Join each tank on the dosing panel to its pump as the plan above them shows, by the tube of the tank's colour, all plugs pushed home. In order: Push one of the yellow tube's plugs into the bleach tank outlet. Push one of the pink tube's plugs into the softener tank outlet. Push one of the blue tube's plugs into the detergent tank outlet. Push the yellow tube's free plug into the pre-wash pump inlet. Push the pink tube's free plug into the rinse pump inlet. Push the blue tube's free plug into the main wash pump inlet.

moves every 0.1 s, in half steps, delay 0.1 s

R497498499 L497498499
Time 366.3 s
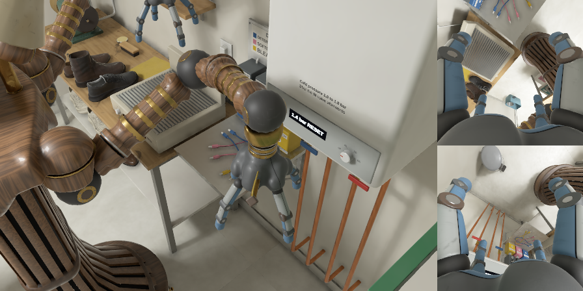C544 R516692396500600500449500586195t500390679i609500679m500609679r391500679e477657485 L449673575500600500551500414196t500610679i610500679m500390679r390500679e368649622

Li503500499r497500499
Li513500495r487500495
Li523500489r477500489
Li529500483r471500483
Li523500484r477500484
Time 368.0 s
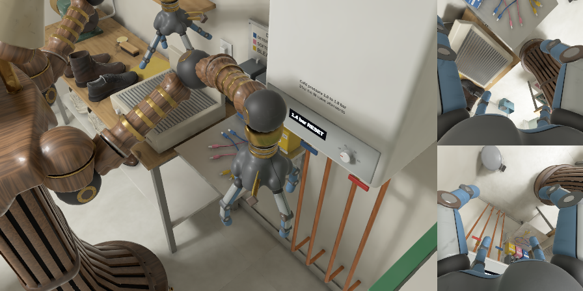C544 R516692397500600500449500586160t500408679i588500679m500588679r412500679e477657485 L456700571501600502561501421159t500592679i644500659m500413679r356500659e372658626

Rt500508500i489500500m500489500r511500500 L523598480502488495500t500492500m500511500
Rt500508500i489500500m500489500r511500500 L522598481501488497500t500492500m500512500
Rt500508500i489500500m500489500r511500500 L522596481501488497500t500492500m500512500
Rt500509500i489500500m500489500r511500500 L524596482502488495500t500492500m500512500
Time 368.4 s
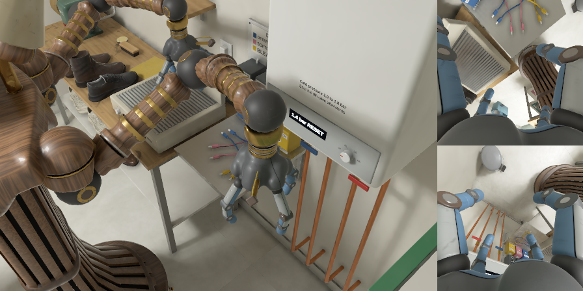C544 R516692396500600500449500586137t500418679i574500679m500574679r426500679e477657485 L461722567503600504568501427136t500582679i644500659m500427679r356500659e377665627

Rt500509500i488500500m500488500r512500500 L524598482502488495500t500492500m500512500
Rt500509500i488500500m500488500r512500500 L523598480503488496500t500492500m500512500
Rt500510500i488500500m500488500r512500500 L523598483503488496500t500492500m500512500
Rt500511500i487500500m500487500r513500500 L523596483503488496500t500489500m500512500
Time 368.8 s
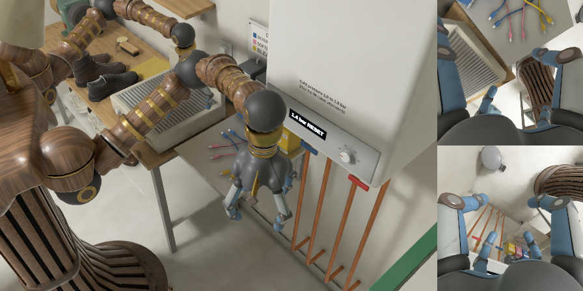C544 R516692396500600500449500586112t500429679i560500679m500560679r440500679e477657485 L467744563504600506575501434112t500572679i644500659m500441679r356500659e384674627

Rt500512500i487500500m500487500r513500500 L523596483503486496500t500488499m500513498
Rt500513500i487500500m500487500r513500500 L523598480503486496500t500488500m500513494e542556488
Rt500513500i487500500m500487500r513500500 L524596482503488496500t500488500m500512490e538560490
Rt500513499i487500499m500487499r513500499 L523592483503488496500t500488500m500511487
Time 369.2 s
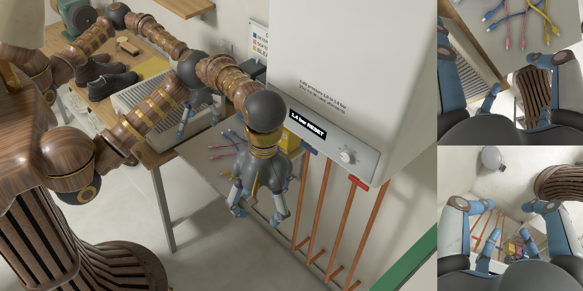C544 R516692396500600500449500586081t500444679i545500679m500545679r455500679e477657485 L473766559505599509582501442081t500558679i644500659m500457675r356500659e393684624

Rt500513499i486500499m500486499r514500499 L517576486503490496500t500487496m500511489
Rt500513500i488500500m500488500r512500500 L513556491503492496500t500487491m500511494
Rt500512500i495500500m500495500r505500500 L507532496501494497500t500490490m500510498
Rt500512500i496500500m500496500r504500500 L499512498t500489488m500506499
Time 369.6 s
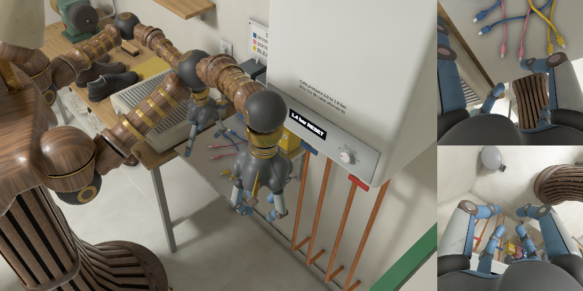C544 R517692396500600500449500586049t500461679i530500679m500530679r470500679e477656485 L477781556506599511586501448050t500541673i644500659m500471663r356500659e400693621

Rt500504498i492500497m500492497r508500497 L497500499t500489492m500504500
Rt500515492i474500486m500474486r526500486 Lt500491495m500502500
Rt500503500i501500500m500501500r499500500 Lt500494499
Rt500509497i490500495m500490495r510500495 Lt500496500
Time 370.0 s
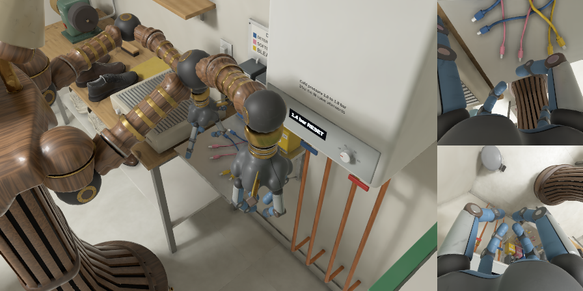C544 R516692396500600500449500586020t500475674i514500672m500514672r486500672e477656485 L477782556506599511586500449033t500528663i644500659m500476663r356500659e400694621

Rt500516492i480500487m500480487r520500487 Lt500501501
R494498501t500497503i509500504m500509504r491500504 L496496500t500497496i499500500m500511493r501500500
Lt500498500i502500498m500501500r498500498
Lt500497500i503500497m500498501r497500497
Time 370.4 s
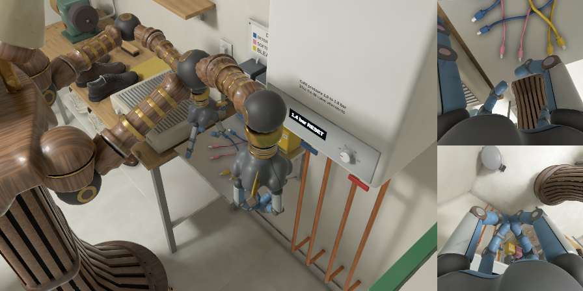C544 R516692396500600500449500586016t500480675i515499673m500515673r485499673e477656486 L477782556506599511586500449025t500525661i642500661m500481660r358500661e400694621

hold
hold
R497498499 Lr496500496
Li504500496
R496496497
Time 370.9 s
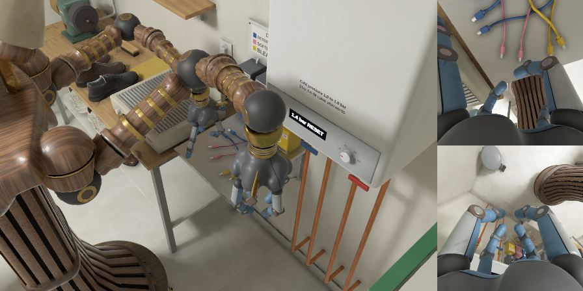C544 R516692396500600500449500586035t500472679i527500678m500527678r473500678e477656486 L477782556506599511586500449028t500524663i643500660m500477663r357500660e400694621

R494494494497502499500
R493494492 Li503500497
R492494490497502499500e507516501 Lr495500496
R491494489495504498500e510520501
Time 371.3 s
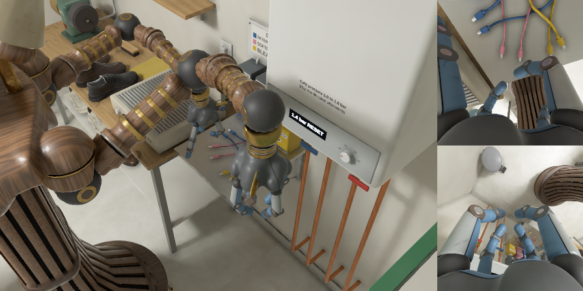C544 R516691395500600499450501587035t500472679i527500678m500527678r473500678e477656485 L477782556506599511586500449028t500524663i643500661m500477663r357500660e400694621

R491492487495504498500e510518501 Li503500497r497500497
R490490485493504499500e511518499
R488490482493504499500e511520499 Lr501500500
R487488480493506499500e512522498 Li503500497
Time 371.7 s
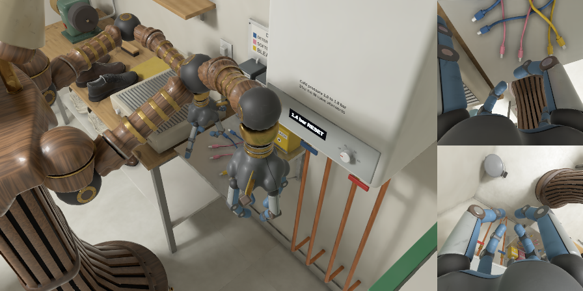C544 R514690392501600494453506588035t500472679i527500678m500527678r473500678e479659485 L477782556506599511586500449028t500524663i642500662m500477663r354500657e400694621

R486486478490506499500e514524497
R486486478488506500500e515526499 Li503500497r499500500
R484484479488506500500e513526499 Li503500497r500500501
R482482476488508500500e516530496 Li503500497r500500501
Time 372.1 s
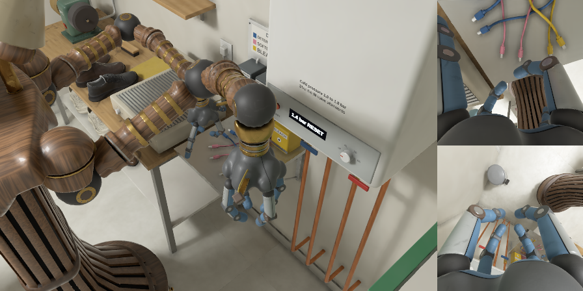C544 R512687387501599486457513589035t500472679i527500678m500527678r473500678e481663484 L477782556506599511586500449028t500524663i640500663m500477663r353500656e400694621

R479482475487508498500e518532492 Li503500497
R480480477486508499500e518534495 Li503500497
R480478477484508500500e518536495 Lr499500499
R479476478484508500500e518538492 Li505500496
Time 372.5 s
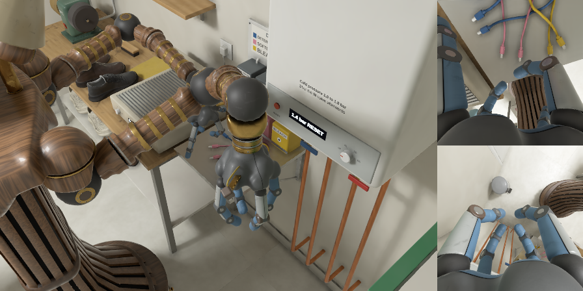C544 R508683381501597476463522590035t500472679i527500678m500527678r473500678e485669482 L477782556506599511586500449028t500524663i637500665m500477663r355500659e400694621

R479474478484508500500e519538489
R478474480482508501500e519542489
R476472481481508499500e519544489 Li505500496
R475470484479508500500e520546487 Li504500496
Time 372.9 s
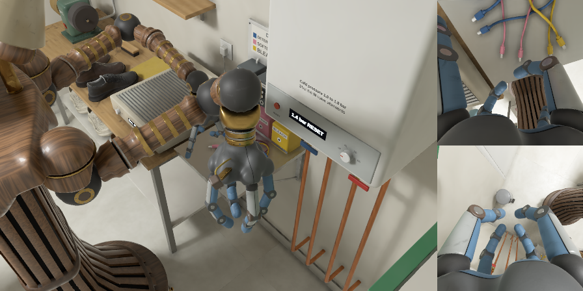C544 R504678376499593464468534588035t500472679i527500678m500527678r473500678e489676480 L477782556506599511586500449028t500524663i642500661m500477663r355500659e400694621

R475470484479510500500e520550487
R475470488479510500500e519552485 Li504500496
R477468492478508501500e518552483
R477468495477508504500e518558483
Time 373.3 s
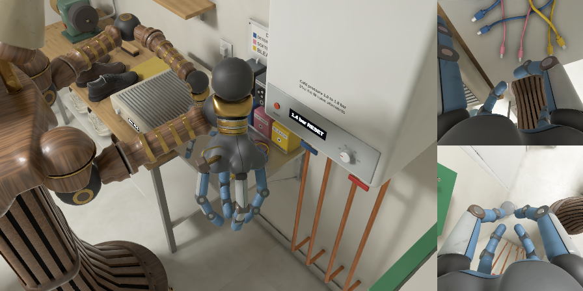C544 R500672373497587452473546585035t500472679i527500678m500527678r473500678e493686476 L477782556506599511586500449028t500524663i642500661m500477663r355500659e400694621

R477468496477508504500e517558481
R478468501476506502500e514556481
R480468504474506503500e513560479
R482468510473506506500e515566473
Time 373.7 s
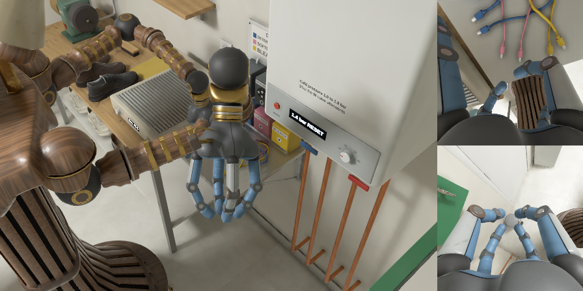C544 R495664372492576435477562575035t500472679i527500678m500527678r473500678e497696472 L477782556506599511586500449028t500524663i643500661m500477663r355500659e400694621

R484470513473506506500e512564473
R486474517473506506500e509566475
R488476520473506506500e509570470
R491476525472504506500e506568469
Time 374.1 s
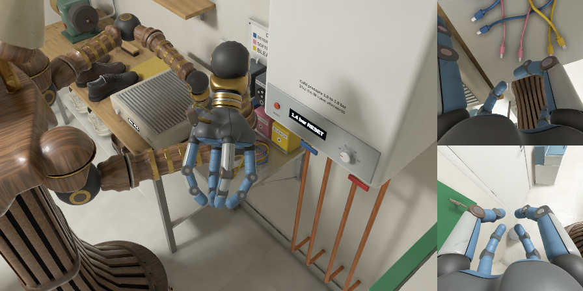C544 R492657374486560421477575562035t500472679i527500678m500527678r473500678e499710466 L477782556506599511586500449028t500524663i643500661m500477663r355500659e400694621

R495480528473504508500e502570471
R498484533471502509500e499572469
R500490537471502509500e497572465
R503496539472500511500e493576463
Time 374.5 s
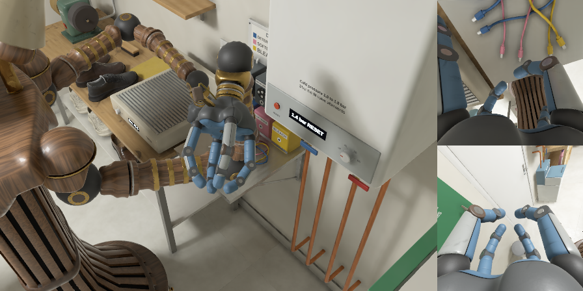C544 R492652381482541410473586544035t500472679i527500678m500527678r473500678e500724459 L477782556506599511586500449028t500524663i643500661m500477663r355500659e400694621

R507500542473500513500e491570466
R510504543473500513500e488572466
R512510546473498513500e484574463
R514516550472498515500e480572463
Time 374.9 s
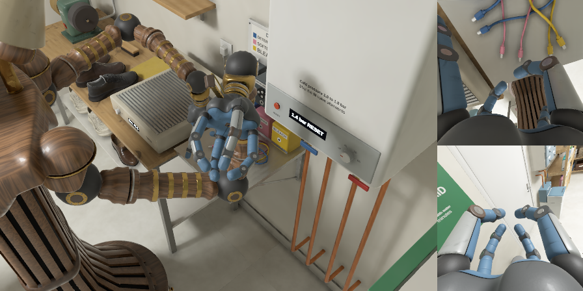C544 R495652390480519404465590525035t500472679i527500678m500527678r473500678e498740451 L477782556506599511586500449028t500524663i643500661m500477663r355500659e400694621

R515520551472496515500e476574461
R517524552470496516500e474572457
R519524551469496515500e472568454
R520520548470494512500e475556450
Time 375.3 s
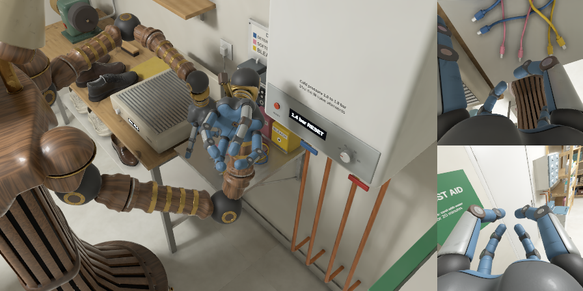C544 R499657402482494402453588503035t500472679i527500678m500527678r473500678e493756442 L477782556506599511586500449028t500524663i643500661m500477663r355500659e400694621

R517512543472494511500e478544448
R515504540470496507500e483534443
R515496535468496504500e487522439
R516490532470494503500e490514437
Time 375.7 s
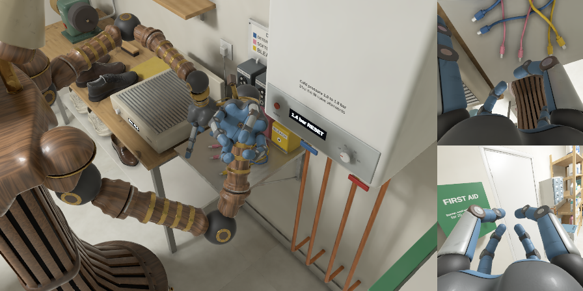C544 R504658411488470405447583481035t500472679i527500678m500527678r473500678e488766430 L477782556506599511586500449028t500524663i643500661m500477663r355500659e400694621

R515488528470494503500e493504433
R517488527469496501500e494500430
R517492527469496501500e492500431
R520498528470496503500e488498433
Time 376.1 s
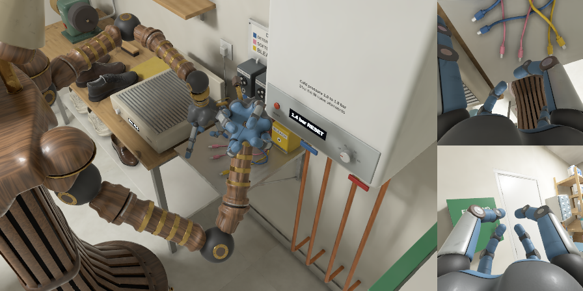C544 R509656418492449414446575460035t500472679i527500678m500527678r473500678e486768415 L477782556506599511586500449028t500524663i643500661m500477663r355500659e400694621

R522504527469496506500e486498433
R521508525470496507500e483496432
R520512523471498509500e483492432
R514512522471500509500e484486429
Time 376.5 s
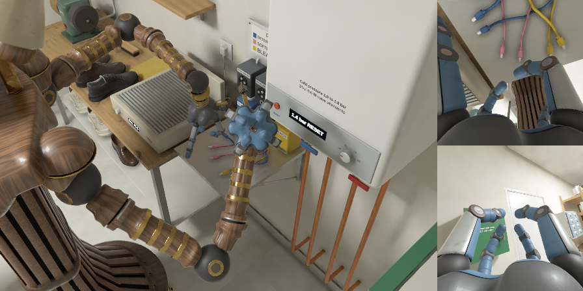C544 R515657425498430428444561443035t500472679i527500678m500527678r473500678e483768400 L477782556506599511586500449028t500524663i643500661m500477663r355500659e400694621

R508514518471504509500e483482427
R501514513474510510500e483474427
R492512511474516510500e484464425
R484510509473522508500e482456418
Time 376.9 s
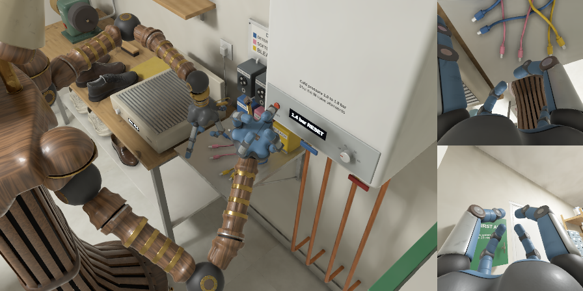C544 R517661429501417444437543435035t500472679i527500678m500527678r473500678e478764384 L477782556506599511586500449028t500524663i643500661m500477663r355500659e400694621

R480510504473526508500e481450419
R475512500473530508500e476444419
R472516495472532506500e472438420
R473520492473534506500e468436422
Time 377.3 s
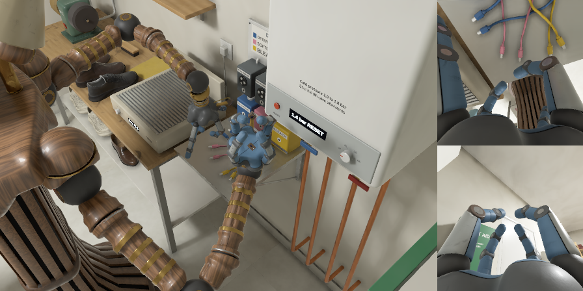C544 R513664430498407464422524443035t500472679i527500678m500527678r473500678e473754365 L477782556506599511586500449028t500524663i643500661m500477663r355500659e400694621

R473524488474536507500e464434426
R474530482474538507500e458432427
R475534480472540506500e452430430
R475538480470540507500e445434434
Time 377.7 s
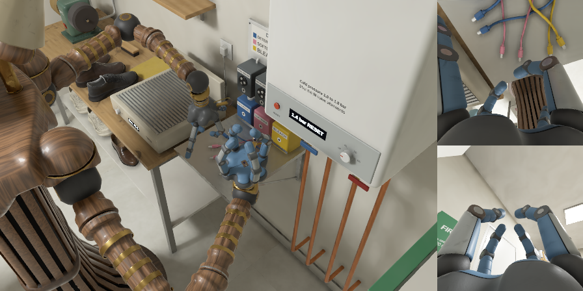C544 R508670428497401485407509463035t500472679i527500678m500527678r473500678e464739348 L477782556506599511586500449028t500524663i643500661m500477663r355500659e400694621

R473542485467542507500e442438441
R470550507457544505500e442438448
R469556547446542502500
R471556580443534497500
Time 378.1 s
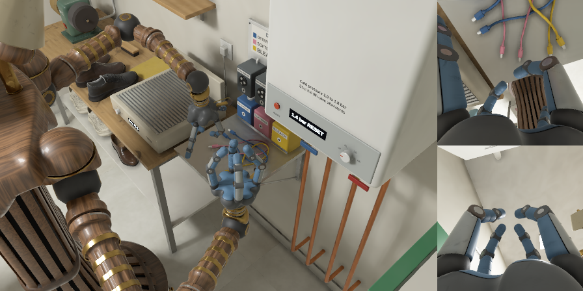C544 R502681428503401515400497495035t500472679i527500678m500527678r473500678e450725333 L477782556506599511586500449028t500524663i643500661m500477663r355500659e400694621

R474552599446524493500e489484492
R476550607451516490500e500502500
R477548604456510490500e507508505
R476548598457508489500e510504506
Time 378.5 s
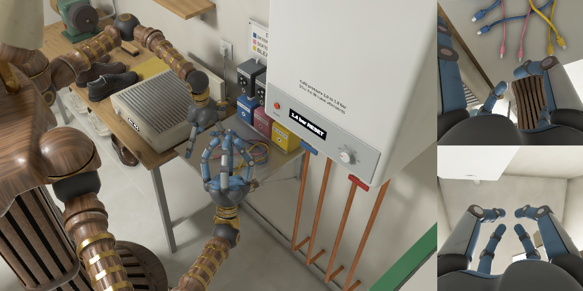C544 R498694451504413550401503513035t500472679i527500678m500527678r473500678e445721330 L477782556506599511586500449028t500524663i643500661m500477663r355500659e400694621

R476552593458510486500e510506506
R476554589459510484500e512510509
R479556582461508483500e515508510
R481556577464508484500e516504509
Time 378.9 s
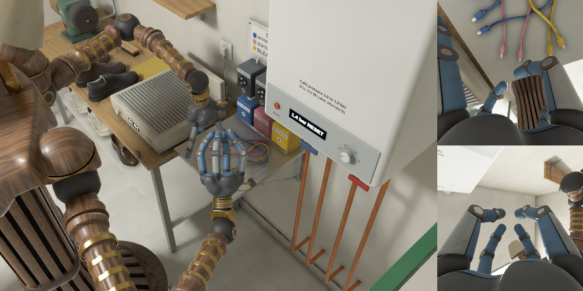C544 R493707471501431572403517518035t500472679i527500678m500527678r473500678e446724331 L477782556506599511586500449028t500524663i643500661m500477663r355500659e400694621

R482558571464510484500e515504510
R485558563464510481500e514502508
R486558558466510480500e514504508
R490558553468510479500e515508510
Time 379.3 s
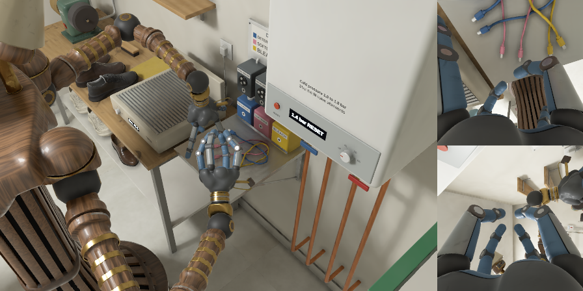C544 R490721485499452587408535519035t500472679i527500678m500527678r473500678e448726333 L477782556506599511586500449028t500524663i643500661m500477663r355500659e400694621

R492556548469510481500e515504510
R495556541471510480500e514504508
R497554536471508480500e514502508
R499552530473508480500
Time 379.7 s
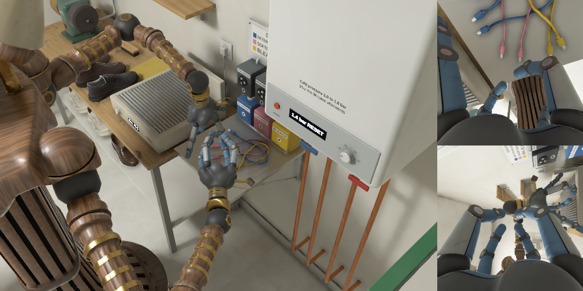C544 R490735495501472596416552516035t500472679i527500678m500527678r473500678e450728334 L477782556506599511586500449028t500524663i643500661m500477663r355500659e400694621

R501550527475510480500
R504548523475510480500
R506544519476510481500
R507540517478510480500
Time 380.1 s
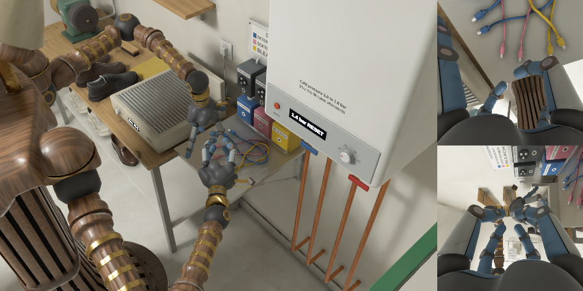C544 R491747501505489599426567511035t500472679i527500678m500527678r473500678e452730336 L477782556506599511586500449028t500524663i643500661m500477663r355500659e400694621

R508538514479510482500
R510536510480508484500
R511534508481508483500
R510530506481508483500
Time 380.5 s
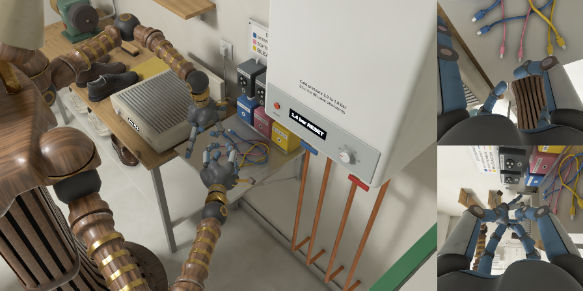C544 R494755503510502599435576505035t500472679i527500678m500527678r473500678e453731337 L477782556506599511586500449028t500524663i643500661m500477663r355500659e400694621

R510526506484508484500
R512524505485508485500
R511522503486508487500
R510518501486506487500
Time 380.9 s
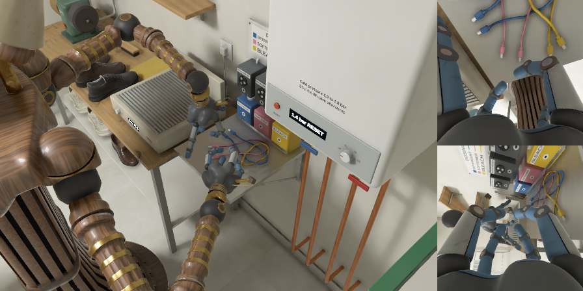C544 R497763505518513598446584499035t500472679i527500678m500527678r473500678e454733338 L477782556506599511586500449028t500524663i643500661m500477663r355500659e400694621

R509516500489506488500
R511514499489506488500
R509512500490506490500
R507510501491504491500
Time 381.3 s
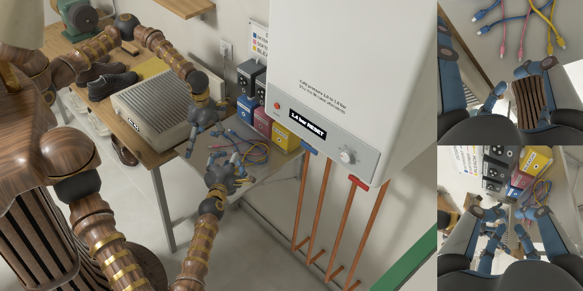C544 R501767504524520595454589493035t500472679i527500678m500527678r473500678e455734339 L477782556506599511586500449028t500524663i643500661m500477663r355500659e400694621

R507510501492504490500
R508508498493504492500
R505506497494504494500
R504504500494504494500
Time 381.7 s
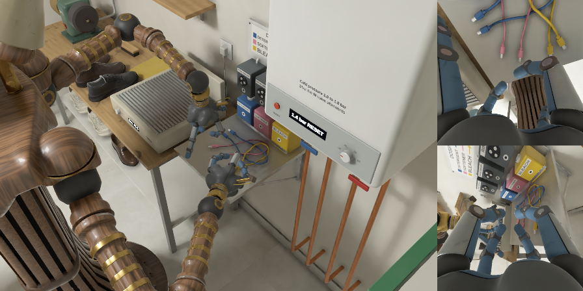C544 R503770504528523593459591490035t500472679i527500678m500527678r473500678e455735339 L477782556506599511586500449028t500524663i643500661m500477663r355500659e400694621

R503502501495502496500
R500502500496502497500
R500502500498502496500
hold
